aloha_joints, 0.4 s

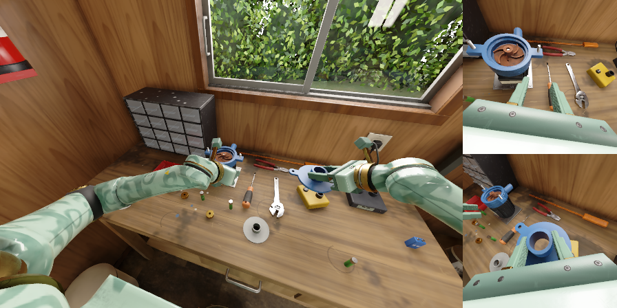R joints 59 52 -59 112 79 -56 -157, 536 -146 200, 54 56 -63, 72 -69 0, 46. L joints 44 42 -56 126 46 -90 -99, 497 139 156, 73 -19 -66, -24 -97 1, 43. Torso joints 391. Base. Head 17 41. Camera 129 25 576, 72 22 -66, 29 -96 0
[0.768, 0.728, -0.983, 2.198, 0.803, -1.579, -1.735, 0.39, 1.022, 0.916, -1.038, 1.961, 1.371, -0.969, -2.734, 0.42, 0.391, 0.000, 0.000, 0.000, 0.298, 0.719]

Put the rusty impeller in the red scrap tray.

[0.856, 0.718, -0.874, 2.050, 0.910, -1.706, -1.652, 0.39, 1.021, 0.917, -1.037, 1.963, 1.371, -0.968, -2.733, 0.27, 0.392, 0.000, 0.000, 0.000, 0.297, 0.719]
